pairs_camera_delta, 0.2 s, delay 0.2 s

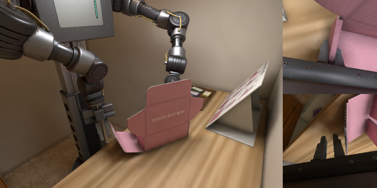R -142 163 605, 21 96 19, 91 -26 32, 16. L 184 147 720, 20 98 4, -92 20 -35, 9. Base. Camera 488, -3 -89 -45

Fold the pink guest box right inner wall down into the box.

R: position x=+50 y=-23 z=+13 rotation rx=+3.3 ry=+3.2 rz=-6.5 grip=+8 | L: position x=+2 y=+5 z=+3 rotation rx=-1.4 ry=+0.5 rz=-0.4 grip=-2 | base forward=+0 left=+0 turn_left=+0.0
